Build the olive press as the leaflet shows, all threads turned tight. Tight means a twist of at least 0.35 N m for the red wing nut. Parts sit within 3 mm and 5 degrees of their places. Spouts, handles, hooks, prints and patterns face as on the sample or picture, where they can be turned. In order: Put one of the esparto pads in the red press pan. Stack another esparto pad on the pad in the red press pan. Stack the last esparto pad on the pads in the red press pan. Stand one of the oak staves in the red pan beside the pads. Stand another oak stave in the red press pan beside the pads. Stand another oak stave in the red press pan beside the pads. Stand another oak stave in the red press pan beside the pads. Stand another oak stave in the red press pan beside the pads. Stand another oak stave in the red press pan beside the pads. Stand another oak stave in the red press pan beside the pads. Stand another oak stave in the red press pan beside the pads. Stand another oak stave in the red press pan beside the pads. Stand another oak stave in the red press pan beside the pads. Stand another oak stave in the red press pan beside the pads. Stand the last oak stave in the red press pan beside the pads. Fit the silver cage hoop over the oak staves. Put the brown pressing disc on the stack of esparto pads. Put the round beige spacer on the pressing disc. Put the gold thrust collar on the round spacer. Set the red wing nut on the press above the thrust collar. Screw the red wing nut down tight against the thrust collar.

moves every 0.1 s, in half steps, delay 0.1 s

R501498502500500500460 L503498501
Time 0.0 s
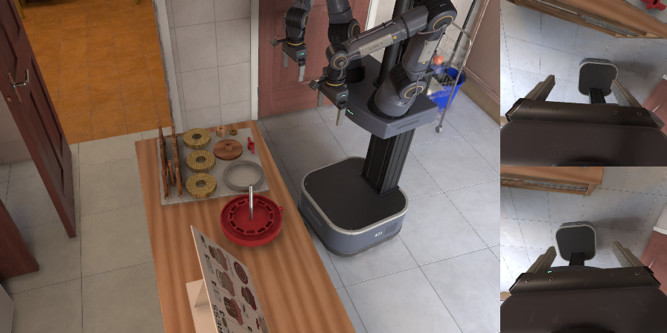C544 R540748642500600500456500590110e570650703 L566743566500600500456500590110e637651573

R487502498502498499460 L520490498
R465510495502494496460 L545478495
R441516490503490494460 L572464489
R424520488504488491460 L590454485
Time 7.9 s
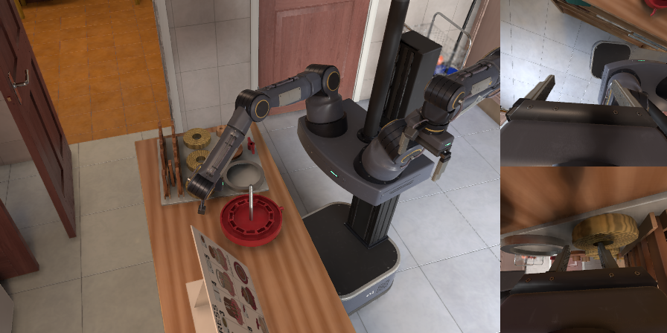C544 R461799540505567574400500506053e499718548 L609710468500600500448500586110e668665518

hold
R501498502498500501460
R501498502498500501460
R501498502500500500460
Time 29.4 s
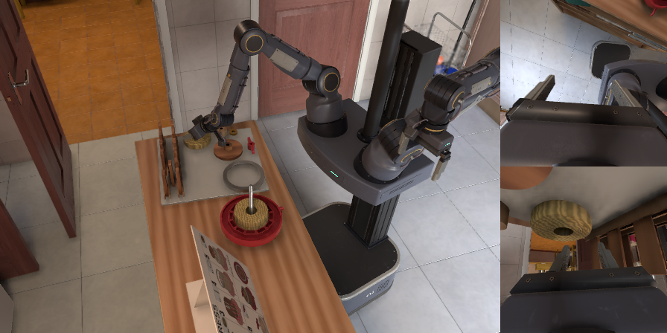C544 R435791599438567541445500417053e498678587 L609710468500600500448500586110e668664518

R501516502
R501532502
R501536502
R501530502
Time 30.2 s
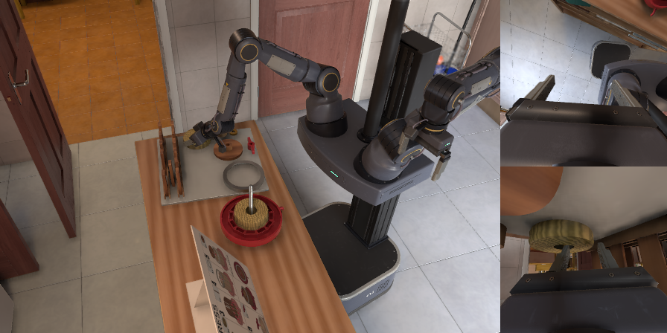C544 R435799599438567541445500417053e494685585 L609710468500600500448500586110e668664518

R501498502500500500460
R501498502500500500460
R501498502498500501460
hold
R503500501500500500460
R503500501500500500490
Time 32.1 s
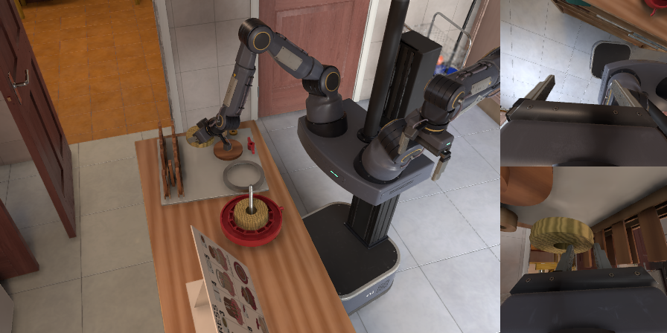C544 R442785585438567541445500417037e503674582 L609710468500600500448500586110e668664518

R544456412
R545456414
R545456414
R546454411
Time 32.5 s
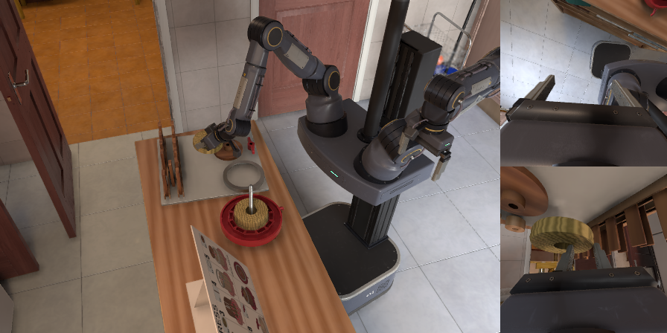C544 R452775566438567541445500417037e511669576 L609710468500600500448500586110e668664518

R546454411
R544456412
R544456412
R546454411
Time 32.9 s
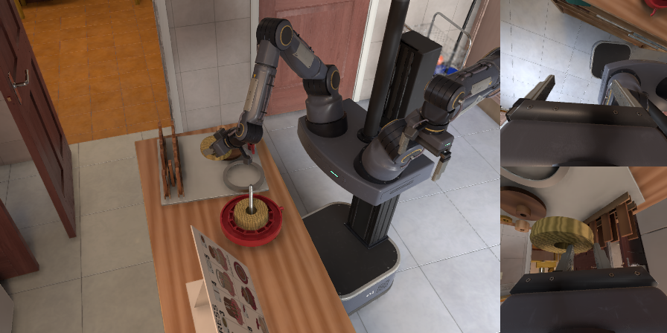C544 R461766547438567541445500417037e517667570 L609710468500600500448500586110e668664518

R546454411
R543456415
R545458414
R545456414
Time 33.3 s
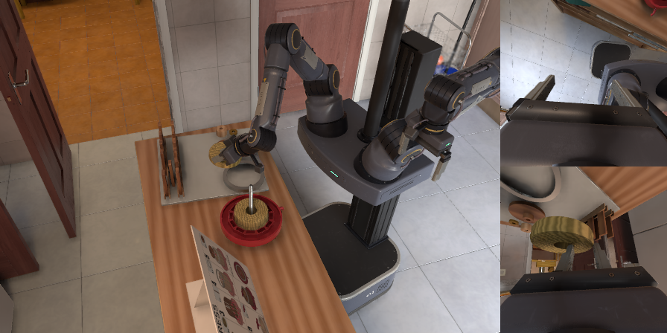C544 R471757527438567541445500417037e523668562 L609710468500600500448500586110e668664518

R545456414
R544460412
R547464409
R548476410
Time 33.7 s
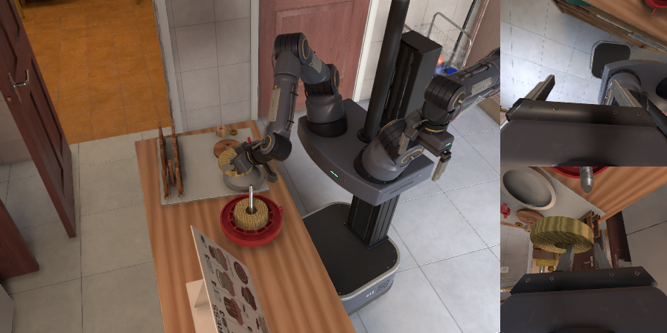C544 R480748508438567541445500417037e529672552 L609710468500600500448500586110e668664518

R547490413
R536508431
R523522457
R510518481
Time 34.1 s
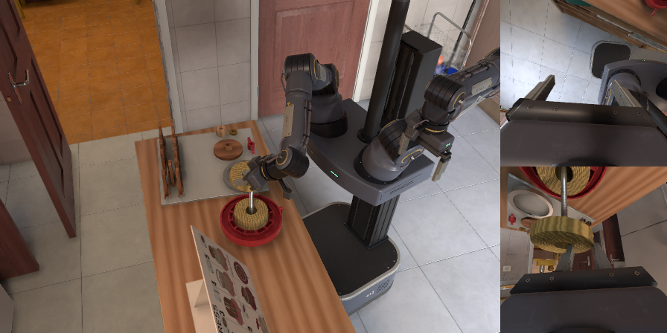C544 R490746489438567541445500417037e536682539 L610710467500600500448500586110e668664518

hold
hold
hold
hold
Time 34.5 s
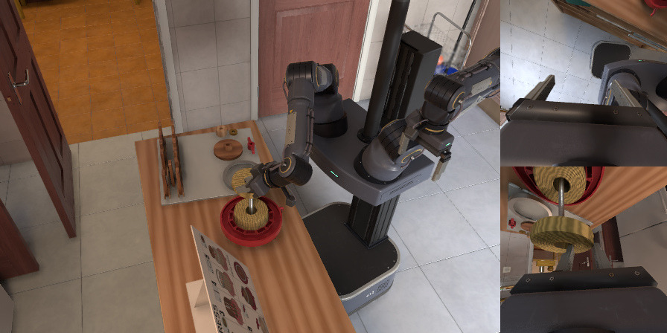C544 R491748487438567541445500417037e536685537 L609710468500600500448500586110e668665518

hold
R500498504
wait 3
R500522504501500497500
R500546504499502494500
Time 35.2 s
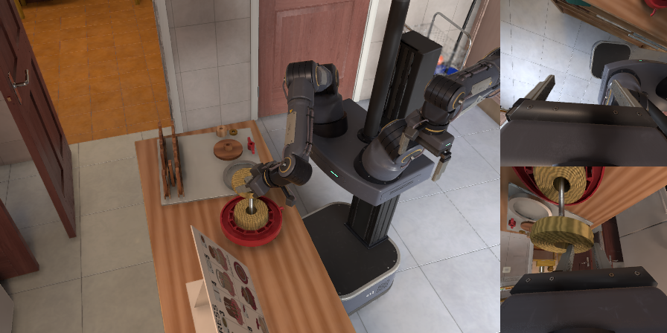C544 R491748487438567541445500417037e536685537 L609710468500600500448500586110e668664518

R500568504499504491500e480532489
R500574504499504491500e477538488
R500580504499504491500
R500580504498504492500
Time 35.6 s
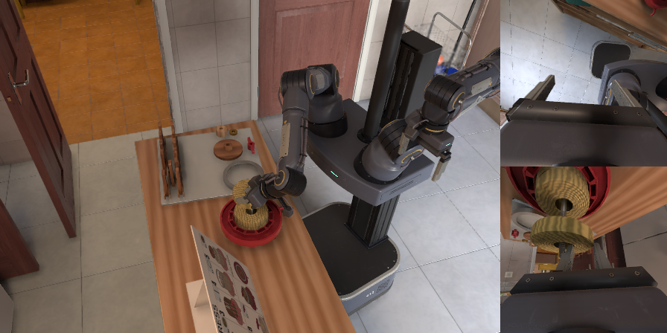C544 R491763487443571542443503418037e533690535 L609710468500600500448500586110e668665518

R500564504499504494500
R500546504499502494500
R501522502
R501504502
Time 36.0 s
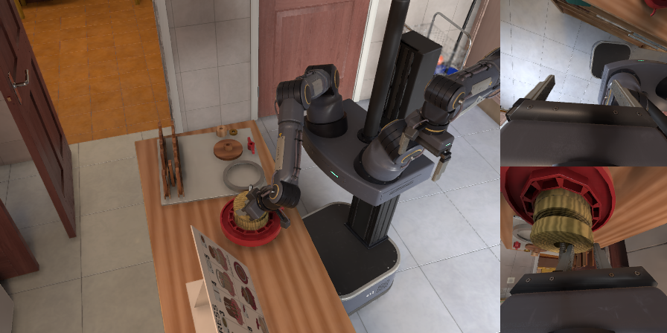C544 R490776487448574543441505419037e530698532 L609710468500600500448500586110e668665518

hold
R500498504
hold
hold
R502506503
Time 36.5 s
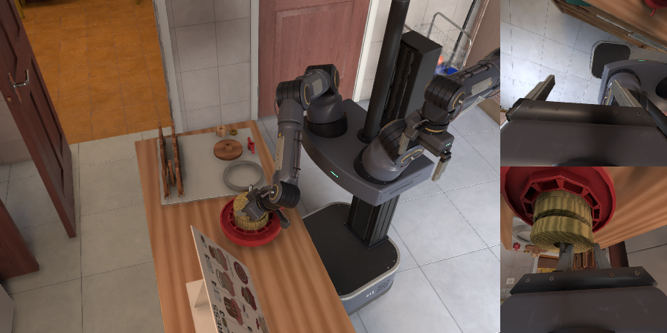C544 R490777488448574542441505419037e530698532 L609710468500600500448500586110e668665518

R501516506500500500510
R501514506500500500504
hold
hold
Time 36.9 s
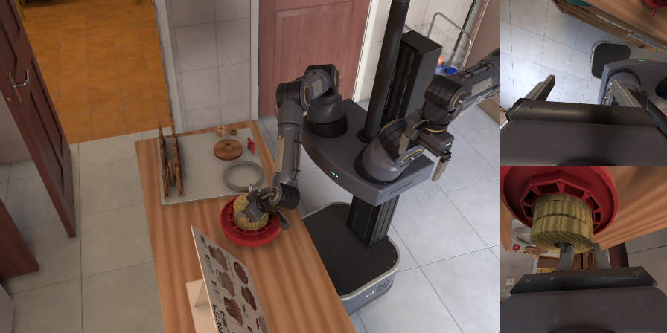C544 R491779488448574542442505419042e530699532 L609710468500600500448500586110e668665518

hold
hold
hold
R507476492
R512456481500502500500
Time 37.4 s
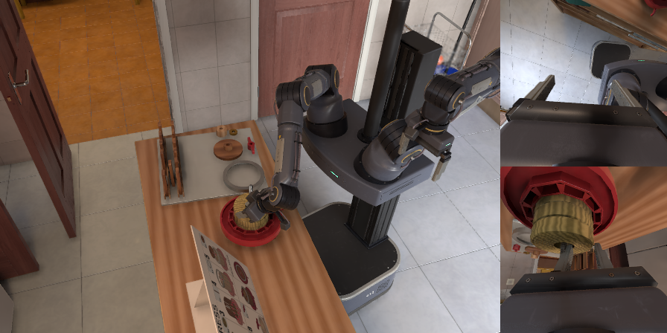C544 R491779488448574542441505419041e530699532 L609710468500600500448500586110e668665518

R513454479498506497500
R503468489493510492482
R473484518488516486500
R445494548484522484500
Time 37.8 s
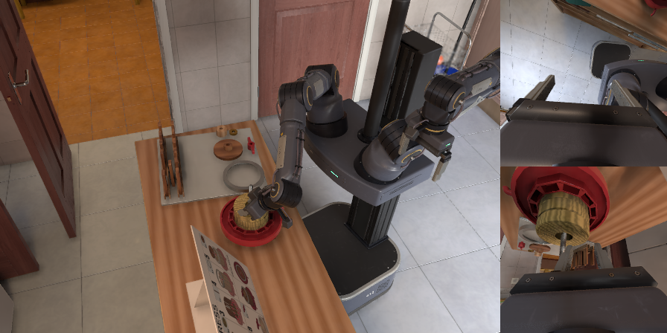C544 R492771484452576543438505421041e531698532 L610710467500600500448500586110e668665518

R430502566483526482500
R426502568481526483500
R426502568479526484500
R427502565479526484500
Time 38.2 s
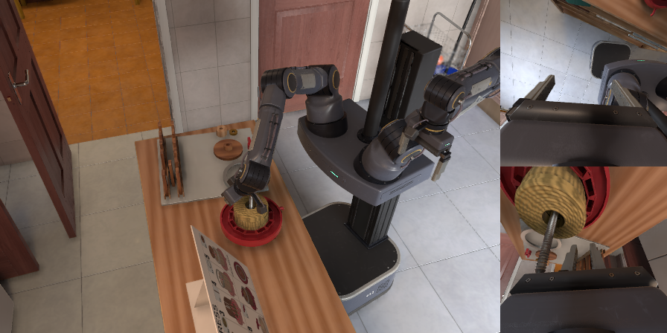C544 R479771496469586540426504433023e517692543 L609710468500600500448500586110e668665518

R427502565479526487500
R428502562480526489500
R424502564478526490500
R426502563476526491500
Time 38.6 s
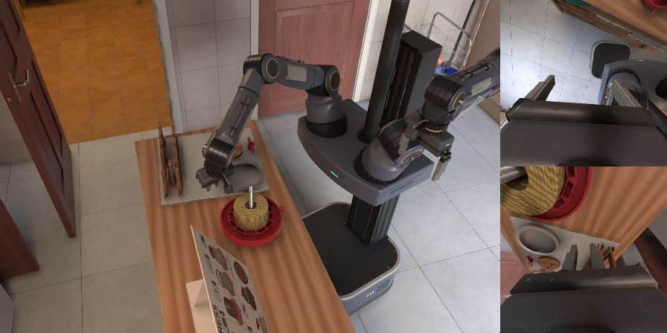C544 R463772509485594530415503448023e505689557 L609710468500600500448500586110e668665518

R424500564476526491500
R427500561477524492500
R426504559476526495500
R426508559476526495500
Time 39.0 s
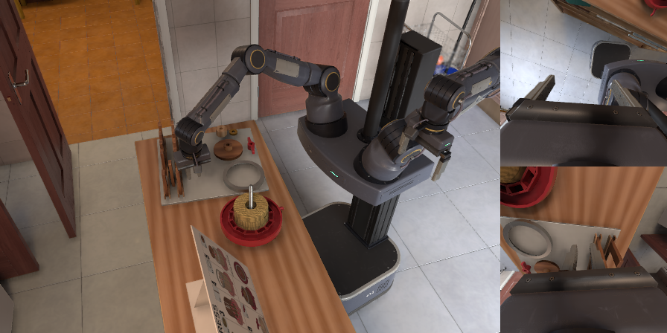C544 R447773522496599515407502464023e496689572 L609710468500600500448500586110e668665518

R438510549479522496500e468522553
R458512536486514499500e475520540
R480508518493508500500e489510520
hold
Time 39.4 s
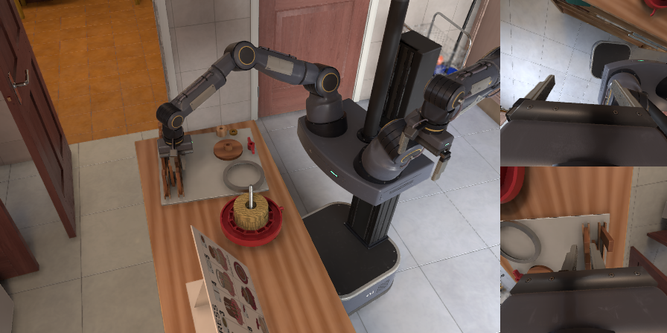C544 R434775533500600501402500480023e489693583 L609710468500600500448500586110e668665518

R500498500
hold
hold
hold
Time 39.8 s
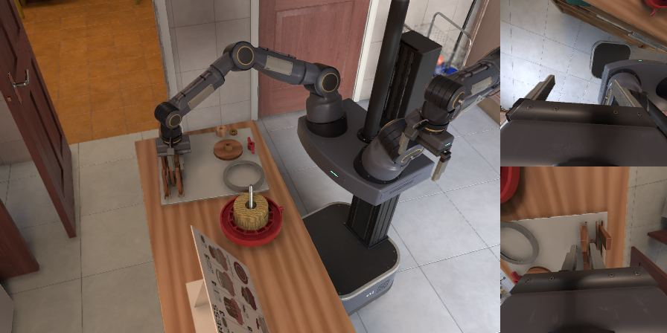C544 R433775533500600500402500481023e489694583 L609710468500600500448500586110e668664518

hold
R504498500
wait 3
R500514500
R500530500
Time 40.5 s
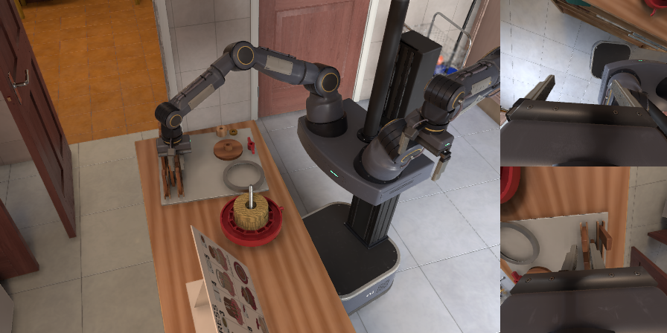C544 R433775533500600500402500481023e489694583 L609710468500600500448500586110e668664518

R500534500
R500528500498500501500
R501518502
R501508502
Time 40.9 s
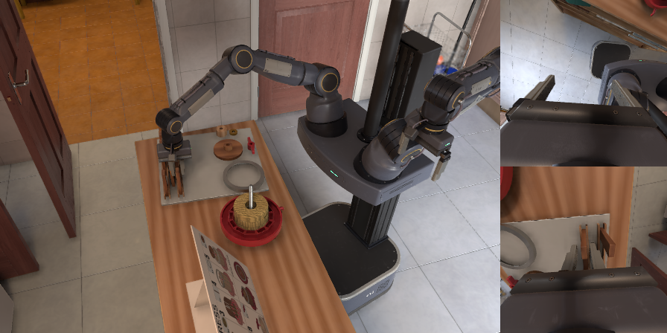C544 R433782533500600500402500481023e488697583 L609710468500600500448500586110e668664518

hold
hold
R501498502500500500477
hold
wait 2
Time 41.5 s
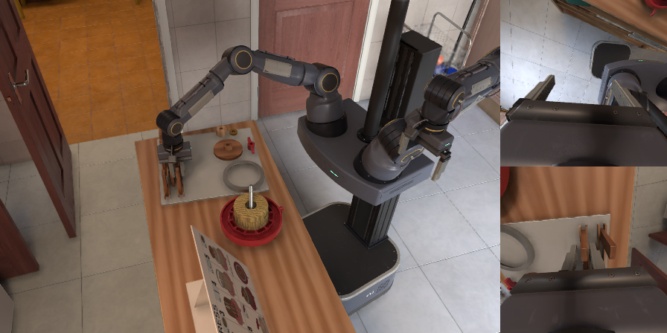C544 R433783533500600500402500481023e487697583 L609710468500600500448500586110e668664518

hold
hold
hold
R503492501
R503486501
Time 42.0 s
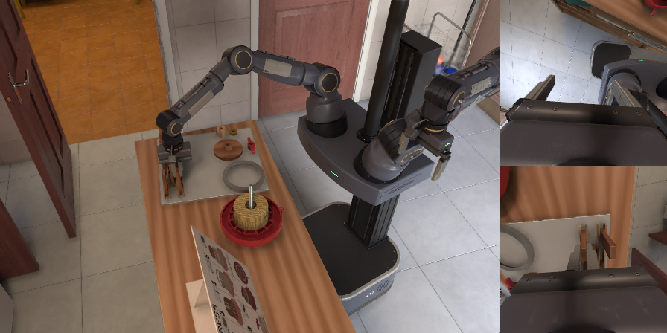C544 R433783533500600500402500481010e487697583 L609710468500600500448500586110e668664518

hold
hold
R501498502
hold
R501494502
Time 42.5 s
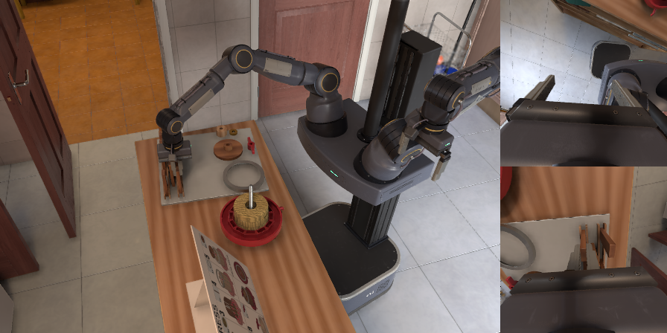C544 R433781533500600500402500481010e488696583 L609710468500600500448500586110e668664518

R501470502
R503442501500498500500
R503422498500488500500
R508416493500476500500
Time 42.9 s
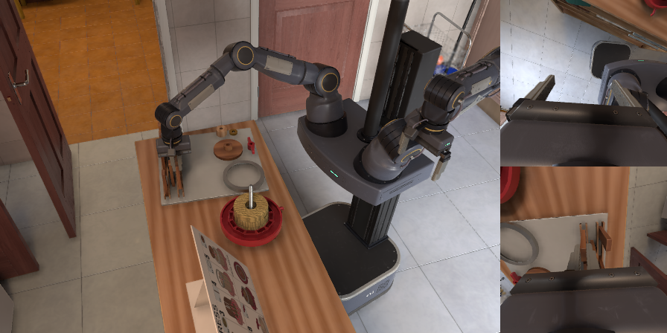C544 R433774533500600500402500480010e489694583 L609710468500600500448500586110e668664518

R524434474500466500500
R543460454500462500500
R560482436500462500500
R568492426500462500500
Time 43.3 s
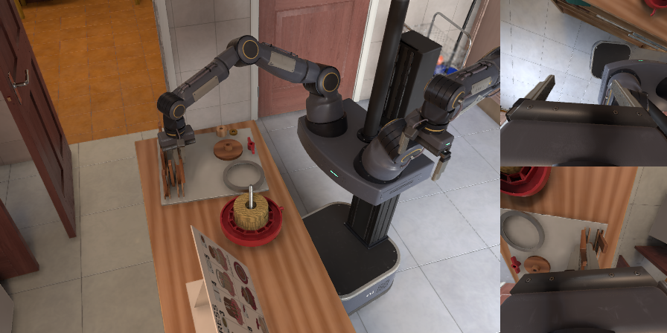C544 R439762526500600500410500456010e492688582 L609710468500600500448500586110e668664518

R571500422500462500500
R571504422500460500500
R571506422500460500500
R571506422500460500500
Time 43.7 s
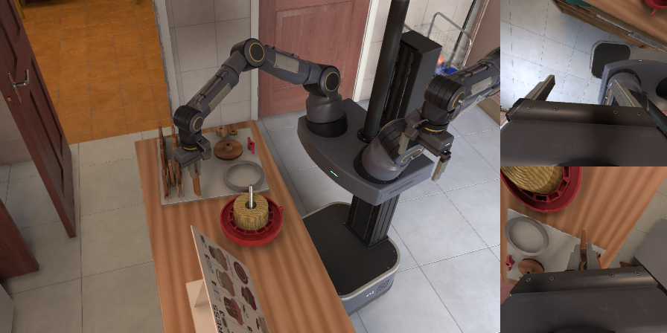C544 R454762509500600500427500432010e496687574 L609710468500600500448500586110e668664518

R570510425498462501500
R571514422497462499500
R571516422499460498500
R570514425500460500500
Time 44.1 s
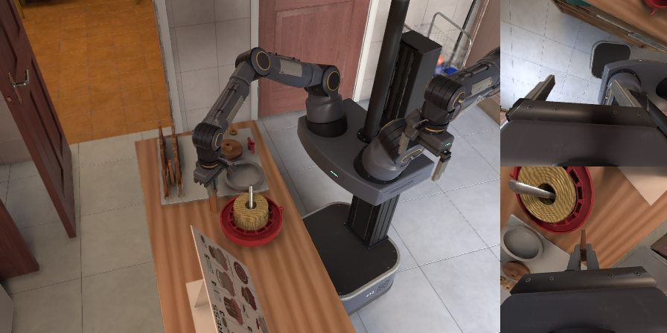C544 R469765492500600500449500414010e500689563 L609710468500600500448500586110e668664518

R575512429498462501500
R578510439498462501500
R582508455500462500500e523510468
R581508476500464500500
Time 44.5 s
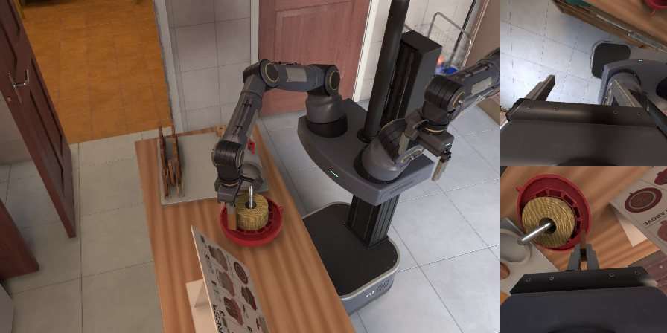C544 R485768477500600500477500403010e506694552 L609710468500600500448500586110e668664518

R563510505499470498500
R547510521499476498500
R523506519500488500500
hold
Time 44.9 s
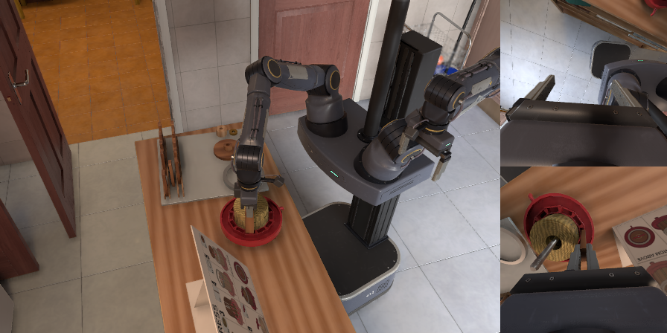C544 R497770477501600500497500400010e508691552 L609710468500600500448500586110e668664518

R502498503
hold
hold
R499498503
hold
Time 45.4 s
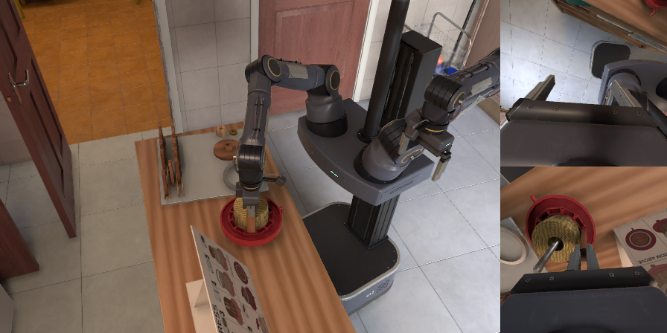C544 R498770477500600500497500400010e508690552 L609710468500600500448500586110e668664518

hold
R497498502
hold
hold
hold
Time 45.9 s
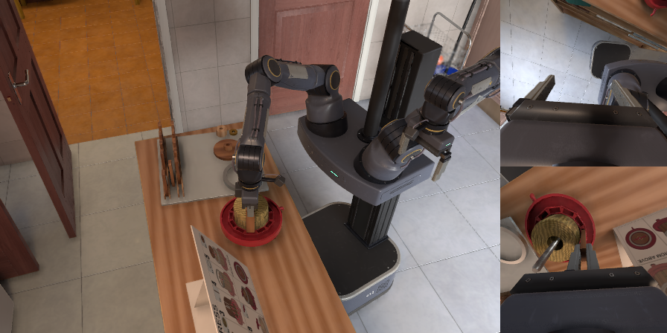C544 R497770477500600500497500400010e508691552 L609710468500600500448500586110e668664518

R500500504
R500502504
R500504504
R499506503
R499508503
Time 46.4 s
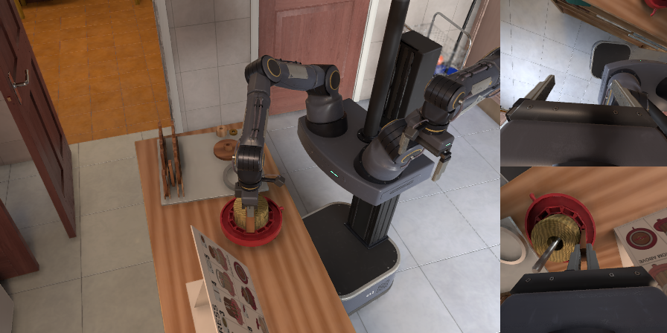C544 R497771478500600500497500400010e507691553 L609710468500600500448500586110e668664518

R501508502
R502510503
R502514503
R499498503
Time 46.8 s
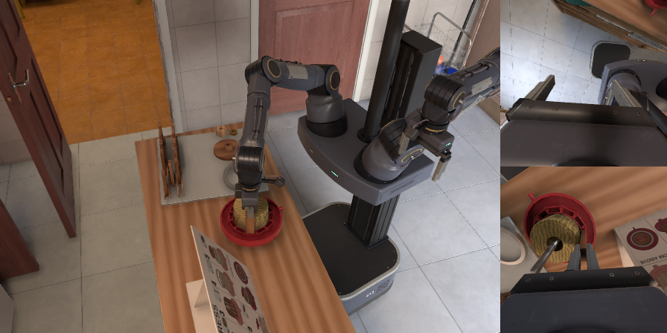C544 R497772478500600500497500400010e507691552 L610710468500600500448500586110e668664518

hold
hold
hold
hold
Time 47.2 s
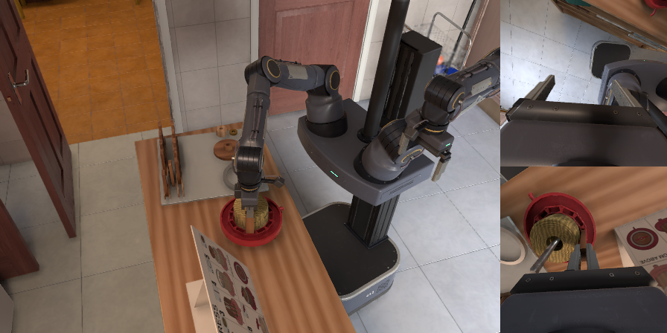C544 R497772478500600500497500400010e507691552 L609710468500600500448500586110e668664518

hold
R502492503
R502488503
hold
R501494502
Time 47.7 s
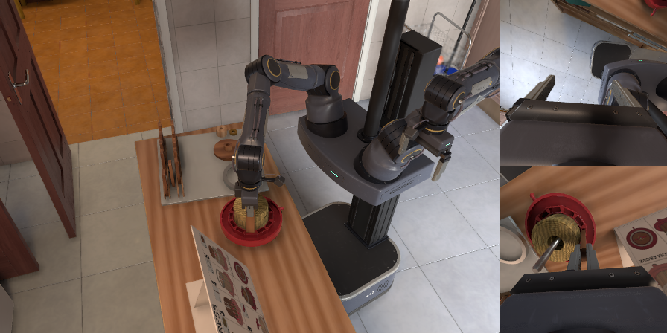C544 R497770478500600500497500400010e507691553 L609710468500600500448500586110e668664518

hold
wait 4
R502500503
hold
hold
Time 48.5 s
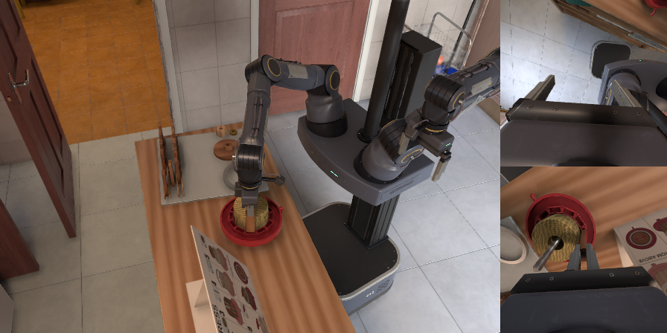C544 R497770478500600500497500400010e508690553 L609710468500600500448500586110e668664518

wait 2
R503502501
R503504501
R503506501
R501508502
